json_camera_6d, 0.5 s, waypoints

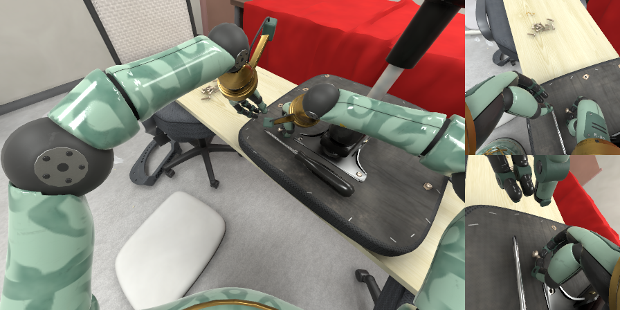R 137 -62 510, 1 59 81, 7 -81 59, 0, tips 14 31 90, 16 45 91, 5 37 54. L 65 -99 431, 72 34 60, 61 10 -79, 12, tips 14 -36 104, 17 -61 106, 4 -60 106. Camera 416, 0 -63 -78
{"right": {"position": [0.137, -0.062, 0.510], "rotation": [-0.998, -0.049, 0.044, 0.065, -0.808, 0.585], "gripper": 0.000, "thumb": [0.014, 0.031, 0.090], "index": [0.016, 0.045, 0.091], "middle": [0.005, 0.037, 0.054]}, "left": {"position": [0.065, -0.099, 0.431], "rotation": [0.327, -0.936, 0.130, 0.610, 0.104, -0.786], "gripper": 0.012, "thumb": [0.014, -0.036, 0.104], "index": [0.017, -0.061, 0.106], "middle": [0.004, -0.060, 0.106]}}

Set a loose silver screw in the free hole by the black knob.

{"right": {"position": [0.136, -0.067, 0.504], "rotation": [-0.998, -0.049, 0.044, 0.065, -0.809, 0.584], "gripper": 0.000, "thumb": [0.015, 0.034, 0.089], "index": [0.017, 0.042, 0.090], "middle": [0.005, 0.037, 0.054]}, "left": {"position": [0.065, -0.099, 0.431], "rotation": [0.327, -0.936, 0.129, 0.610, 0.105, -0.786], "gripper": 0.012, "thumb": [0.014, -0.036, 0.104], "index": [0.017, -0.061, 0.106], "middle": [0.004, -0.060, 0.106]}}
